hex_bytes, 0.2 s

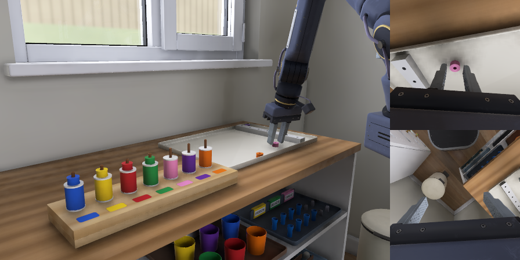R 602 -2 954, 0 100 0, -100 0 -8, 110. L 258 262 975, -11 97 23, -90 0 -44, 31. Base. Camera 289, 0 23 97, 100 0 0

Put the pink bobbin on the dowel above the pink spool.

800800800800800800000810800835800800800D7B800800800
